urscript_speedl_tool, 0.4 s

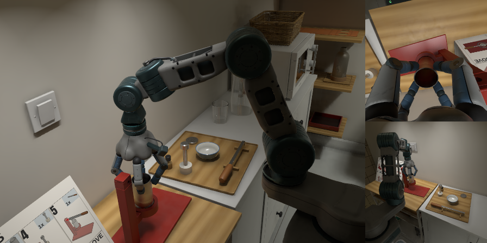R -140 556 726, -1 100 0, -100 -1 -8, 52, tips 0 -36 157, 36 0 157, 0 35 157, -35 0 158. Camera 740, -2 46 89, 100 4 0

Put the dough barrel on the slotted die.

speedl(in_tool([0.000, 0.001, 0.001, -0.04, 0.03, 0.02]), a=5)
rq_move(166)
set_thumb([0.000, -0.007, 0.001])
set_index([0.008, 0.000, 0.001])
set_middle([0.000, 0.007, 0.000])
set_ring([-0.008, 0.000, 0.000])
